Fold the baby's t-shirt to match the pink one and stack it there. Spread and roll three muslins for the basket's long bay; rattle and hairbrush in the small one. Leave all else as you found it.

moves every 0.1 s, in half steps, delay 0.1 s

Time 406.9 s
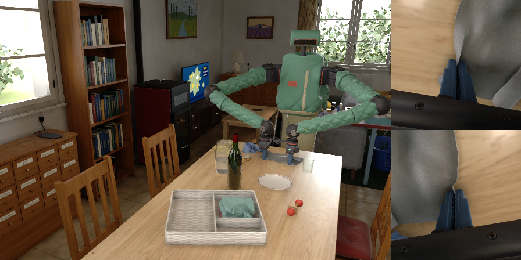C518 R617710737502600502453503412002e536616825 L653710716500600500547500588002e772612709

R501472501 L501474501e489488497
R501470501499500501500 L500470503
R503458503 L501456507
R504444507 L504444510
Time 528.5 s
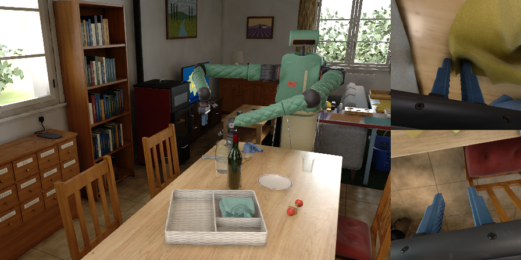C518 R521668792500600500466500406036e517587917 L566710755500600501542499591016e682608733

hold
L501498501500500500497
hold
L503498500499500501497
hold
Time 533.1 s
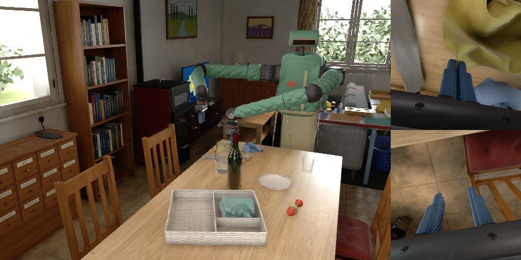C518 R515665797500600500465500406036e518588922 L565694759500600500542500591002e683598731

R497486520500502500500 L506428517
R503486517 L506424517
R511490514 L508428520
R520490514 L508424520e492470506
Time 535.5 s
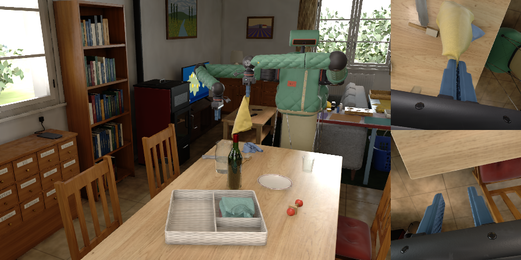C518 R544661801500600500461500408036e518588924 L590613767500600500542500591002e711550722

R531500492 L575482476
R533500493500502500500 L579482475
R534500492e494492469 L581486473
R533500490e494490466 L579490475
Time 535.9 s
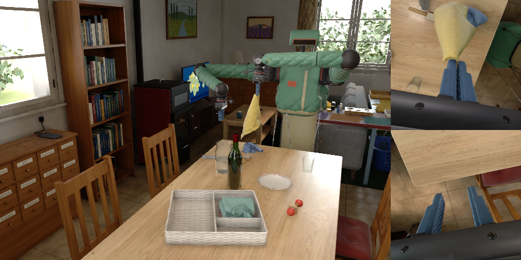C518 R550662799500600500460500408036e517588920 L605610761500600500542500591002e727549717

R531500489 L579490475
R531504492500502500500 L575494476e562504489
R533502490 L574496477
R530502490 L568500480
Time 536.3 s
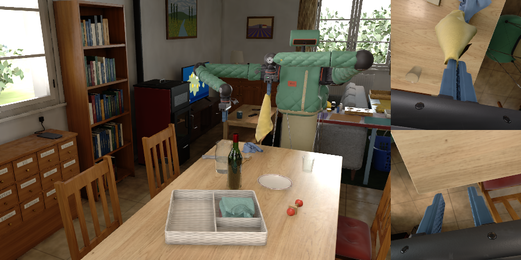C518 R557663797500600500459500409036e517586915 L623608755499600500542500591002e743549714

R530504490 L564504482
R527504490 L557508483
R524502493500502500500 L550510487
R520502494 L542510489499500499500e531510497
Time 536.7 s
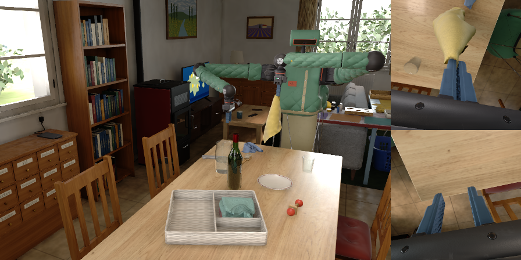C518 R563664794500600500459500409036e516586909 L636609751500600500542500591002e757551712

R517502494 L537510492e527506499
R516500496 L530506493
R513498496 L525506494
R508498497 L517504497
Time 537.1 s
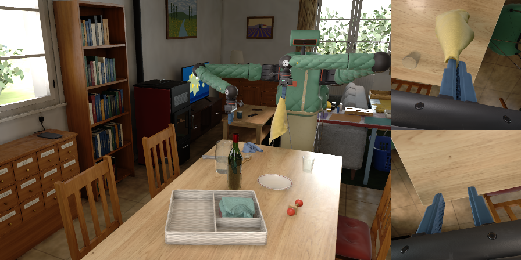C518 R566665793500600500458500409036e515586906 L643612748500600500542500591002e765552712

R507498499 L511502497
hold
hold
hold
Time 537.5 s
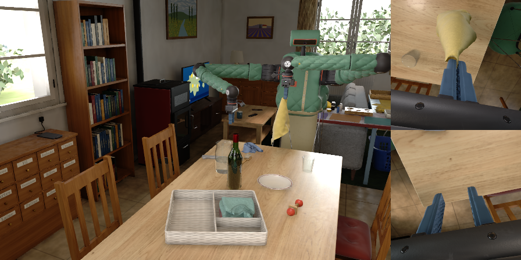C518 R568665792500600500458500409036e515586905 L646613747500600500542500591002e767553712

hold
hold
hold
hold
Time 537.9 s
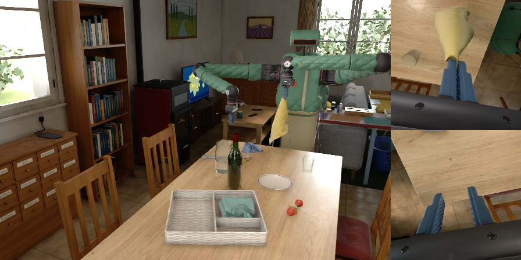C518 R568665792500600500458500409036e515586905 L646613748500600500542500591002e767553712

hold
hold
hold
hold
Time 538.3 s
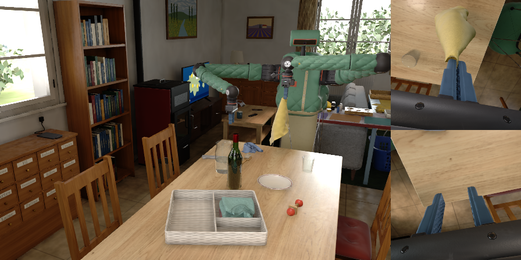C518 R568665792500600500458500409036e515586905 L646613748500600500542500591002e767553712

hold
hold
hold
hold
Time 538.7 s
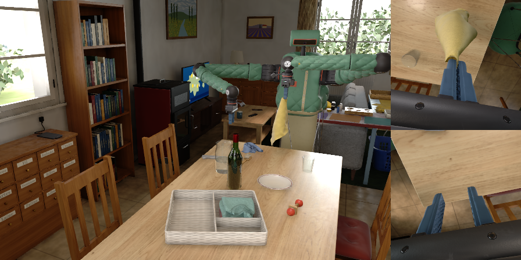C518 R568665792500600500458500409036e515586905 L646613748500600500542500591002e767553712

hold
hold
hold
hold
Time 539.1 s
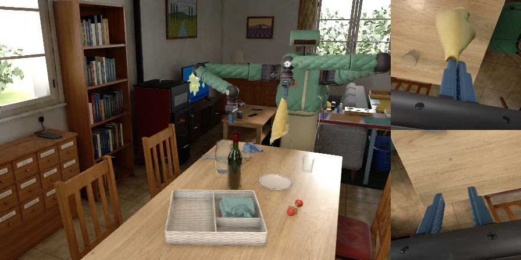C518 R568665792500600500458500409036e515586905 L646613748500600500542500591002e767553712

hold
hold
hold
hold
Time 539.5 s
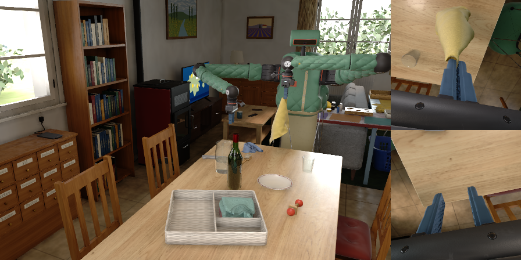C518 R568665792500600500458500409036e515586905 L646613748500600500542500591002e767553712

hold
L503498503500498500500
L499498504500494500500
L494498506500488500500
L490498507500482500500
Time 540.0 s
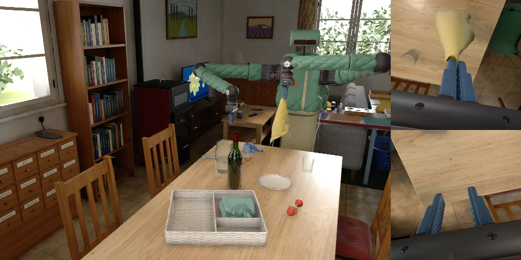C518 R568665792500600500458500409036e515586905 L645613748500600500539500592002e766553712

L487500510500474503500
L484502513500468503500
L483504514500466500500e467494501
L483504511500466500500e466492503
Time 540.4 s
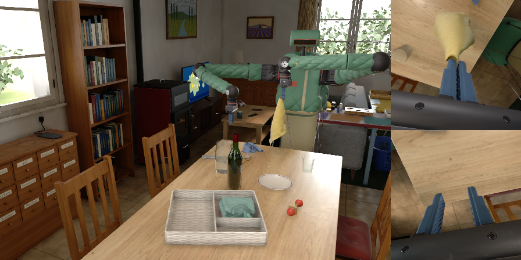C518 R568665792500600500458500409036e515586905 L642614750500600500520500598002e763552712

L486506511500464500500e470496501
L487506513500464500500e472498500
L489508511500464500500e473496501
L489508508499464501500e477500500
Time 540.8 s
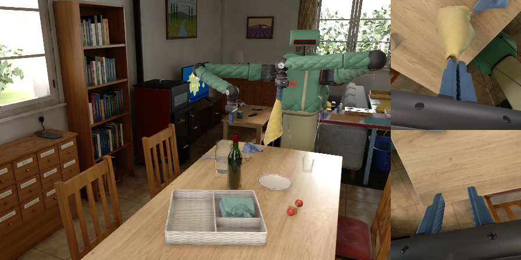C518 R568665792500600500458500409036e515586905 L638616752500600500494500600002e758549713

L492508508500464503500e477506500
L494510508501464501500e480502500
L496510507500466500500
L497510506500464500500
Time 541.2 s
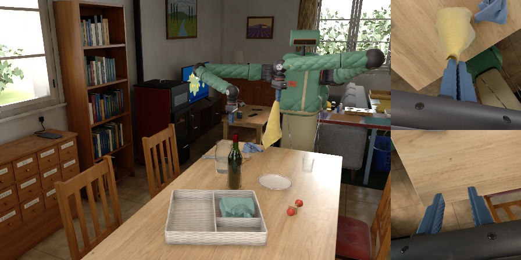C518 R568665792500600500458500409036e515586905 L636618753500600500470500595002e755547713

L500512506500464500500
L500514506500464500500
L500514506500464500500
L501516504500464500500
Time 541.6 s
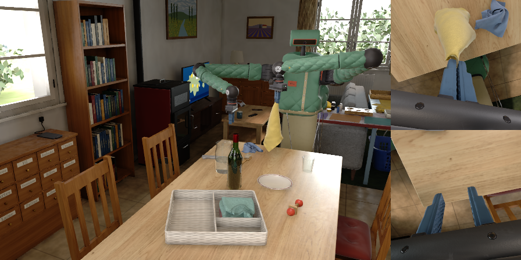C518 R568665792500600500458500409036e515586905 L635622755500600500444500583002e753547714

L503518506499464501500e489502500
L503518506499466501500e487500501
L503514506500472500500e487504499
L503512503501478501500e487508499
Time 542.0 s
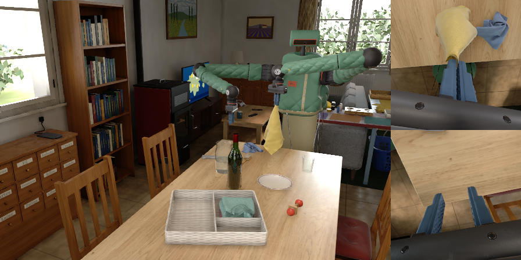C518 R568665792500600500458500409036e515586905 L635626755500600499426500568002e752546714

L503508503501484501500e490508499
L504504501500490500500e490510499
L507502501
L510506499
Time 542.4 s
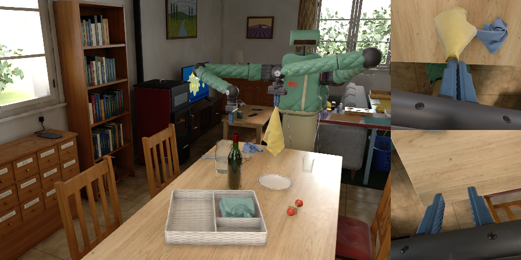C518 R568665792500600500458500409036e515586905 L635628756500600500418500557002e751546714

L516516496500500503500
R504498501 L521526493
R506498500 L527534490503500503500
R508498500 L533542487503500503500
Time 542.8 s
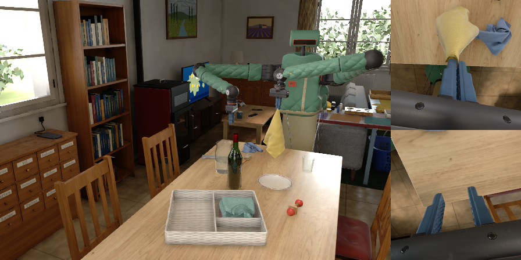C518 R568665792500600500458500409036e515586905 L638633754499600500418499557002e754548713

R516498499 L538548484503500503500e533538487
R523498497 L540550483501500504500e537536489
R530498496 L541548484503500506500e537536492
R535500496 L542546483e541542490
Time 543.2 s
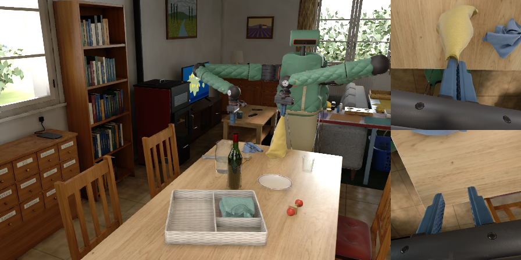C518 R570666792500600500458500409036e515586903 L644642751497600502418496557002e762555711

R540502494 L541544482501500504500e538542493
R544504493 L542548483503500503500e544538493
R545504492 L545546483504500504500
R544504493e500492452 L545544483
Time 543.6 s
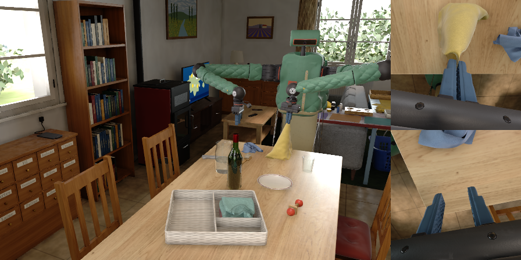C518 R578667790500600500458500409036e515585896 L653653747494600504418493557002e772562710

R547504493 L547544482501500504500
R544502493 L544542482501500504500
R545506494 L547544482503500506500
R545506494 L545542480
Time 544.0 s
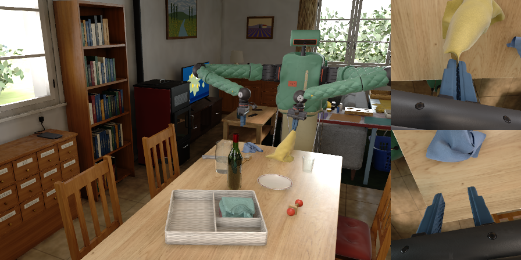C518 R588668788500600500458500409036e515584888 L663664743491599506419489557002e784570710

R547506493 L548542480503500503500e548530506
R545506492 L547540482503500503500e547528507
R544506493 L547540482501498504500e544530510
R545508494 L548540480501500504500e548532511
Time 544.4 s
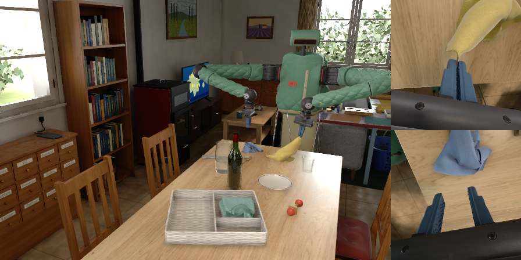C518 R597670787500600500458500409036e516585878 L671672739488599508419486557002e795576712

R545508494 L547540479503500506500e547530513
R545508494 L548538480
R542510494 L550538479503500503500
R544512493 L550538479503500503500
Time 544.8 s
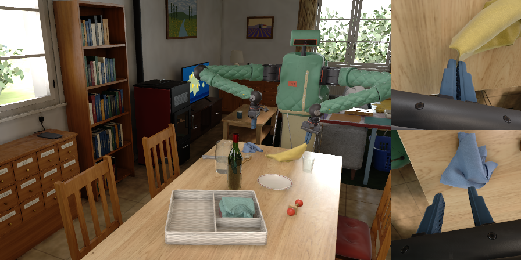C518 R607673785500600500458500409036e517586869 L683682733485598510420482557002e806582715

R542512494e514506443 L550538479501500504500
R544512496e514502443 L550538479501500504500
R544512496e514508446 L551536480504500504500
R541514496 L548534480
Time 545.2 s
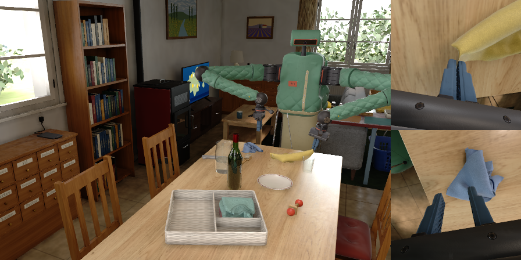C518 R616676783500600500458500409036e519587858 L693691728482598512420479556002e818587719

R537514494 L548534480501500504500
R533512496 L544532482501500504500
R527508499 L538526484e520510511
R520506500 L528518489501500501500
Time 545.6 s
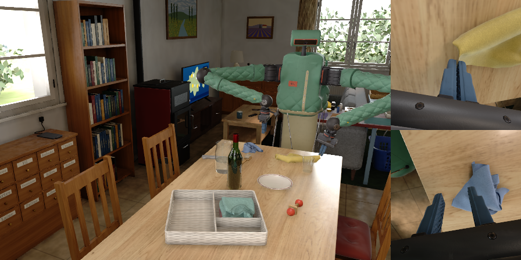C518 R624679782500600500458500409036e522589849 L703699724480597514421475556002e828591724

R513504501 L518510493
R507502501 L513506499
R504500501 L506500500
L501498501
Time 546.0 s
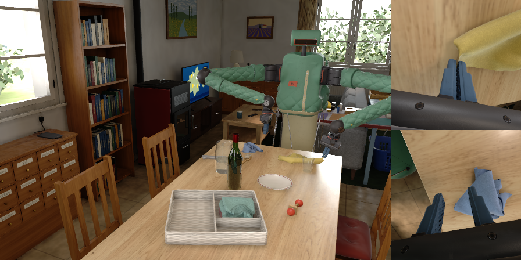C518 R626680781500600500458500409036e523590845 L707701722479597515421474556002e831592726

hold
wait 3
R496498504 L497498503
L496498504
hold
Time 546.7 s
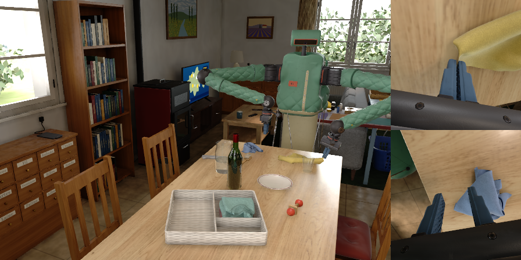C518 R626680782500600500458500409036e523590845 L707702722479597515421474556002e831592726

R499498504
hold
hold
L500494503
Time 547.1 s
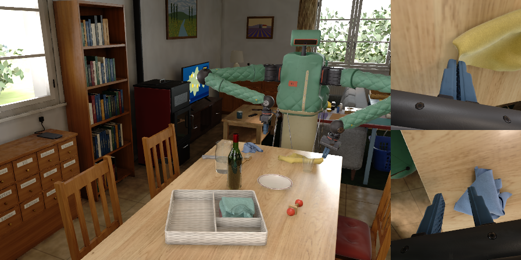C518 R626680782500600500458500409036e523590846 L707702722479597515421474556002e831592726

L497492503500502500500
L493490504499504501500
L490486504499508501500
L486480506497512500500
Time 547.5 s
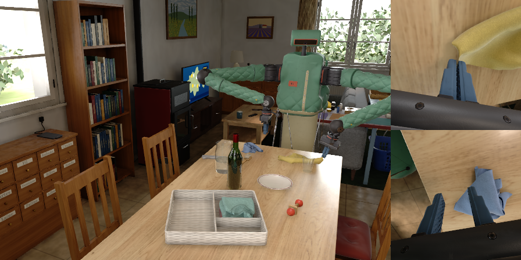C518 R626680782500600500458500409036e523590846 L706700723479597515423474558002e831592726

L484474507497514500500
L480470508497518500500
L477466508497522500500
L473460507497524500500e463480480
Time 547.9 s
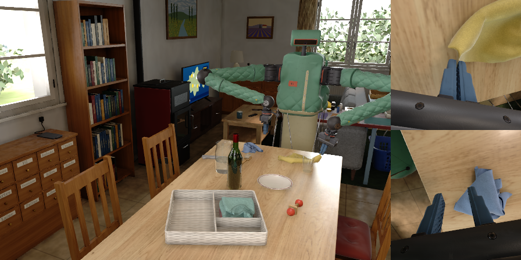C518 R626680782500600500458500409036e523590846 L703696723480597515429475566002e828590724

L470456510496526499500
L469456511496528499500
L466456511494530500500
L466454508494530500500
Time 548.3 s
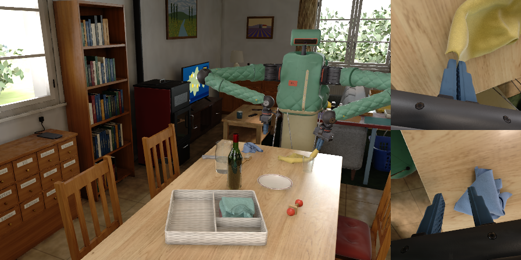C518 R626681782500600500458500409036e523590845 L697688725484597516442478579002e822586721

L467456510494528500500
L466456511497528500500e459478482
L467456510497528500500e458476483
L465456510494530500500e455480483
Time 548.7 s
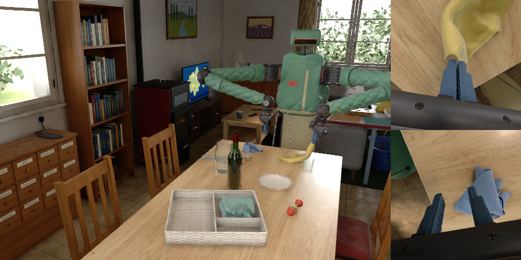C518 R626681782500600500458500409036e523590845 L689678727487598516463481591002e815581718

L465456510494530500500e455480483
L467458510496528499500e452480483
L466458508494528500500
L466458508494530500500
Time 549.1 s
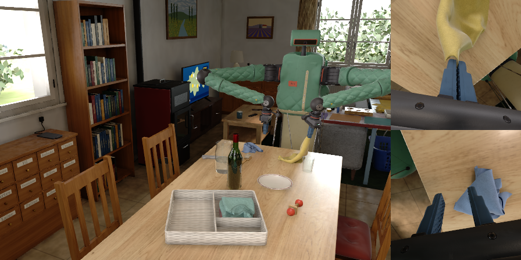C518 R626680782500600500458500409036e523590846 L681669728491599514484484597002e807576715

L466458508496528501500
R501498501 L465456507496528501500
L466456506494528500500
L466456508496528499500e451478490
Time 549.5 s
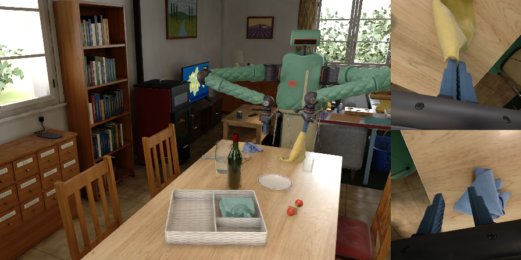C518 R626681782500600500458500409036e523590845 L673660730493599512505488599002e799571713

L466456508496530499500e452476491
L466458508494530500500e455484491
L467456507496528501500e456486493
L466456506496528501500e455482494
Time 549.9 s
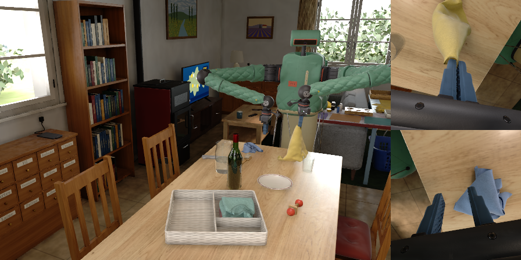C518 R626681782500600500458500409036e523591845 L667653731496599510524491597002e791566712

L466456506494530500500
L466456506494530500500
L467456504496528501500
L469458506494528500500
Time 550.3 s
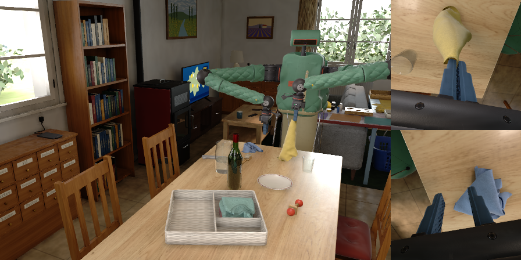C518 R626681782500600500458500409036e523591845 L658642732498600507547494588002e783561711

L469456506494528500500
L466456506494530500500e456482499
L467456504496528501500e458482500
L470458504497526500500
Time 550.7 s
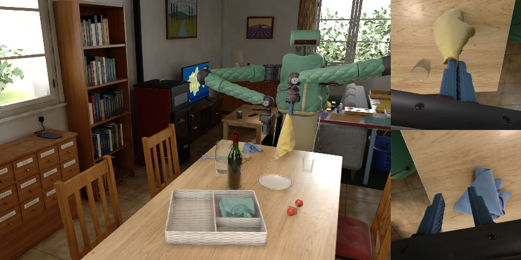C518 R626681782500600500458500409036e523591845 L652635732499600504563497578002e775556711

L475464503497524500500
L477470503496522501500
L482472501496518501500
L486476503497514500500
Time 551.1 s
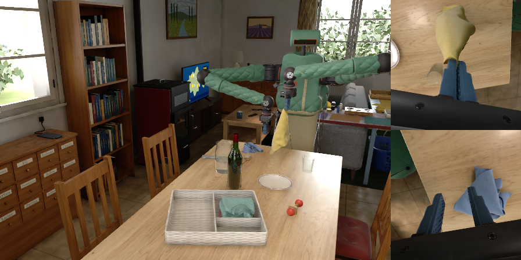C518 R626681782500600500458500409036e523590845 L645627733500600501577499564002e769553712

L489478503497512500500
L493484501499508501500
L496490501500504500500
L499494501500502500500
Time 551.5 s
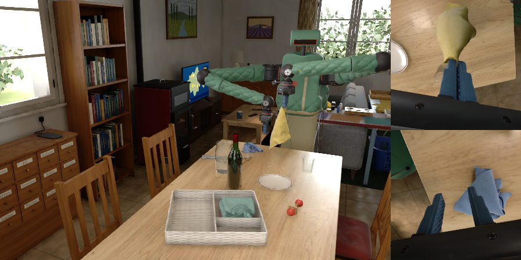C518 R626681782500600500458500409036e523590845 L642623733500600500581500558002e766551712

L501496501
hold
hold
hold
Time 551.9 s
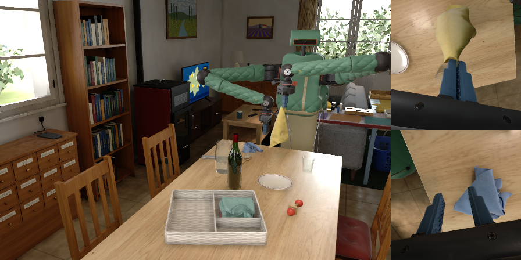C518 R626681782500600500458500409036e523590845 L642623733500600500582500557002e765551712

hold
L506498500
hold
hold
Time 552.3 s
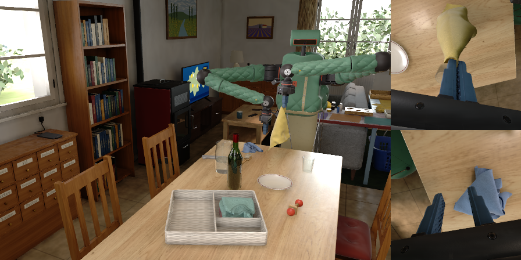C518 R626681782500600500458500409036e523590845 L642623733500600500582500558002e765551712

hold
hold
hold
hold
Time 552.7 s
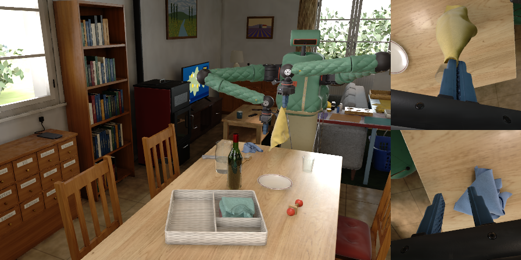C518 R626681782500600500458500409036e523590845 L642623733500600500582500558002e766551712

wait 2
L504496501500504500500
L503496500500508500500
L503498500500512500500e493506499
L503498500500518500500
L501498499500526500500
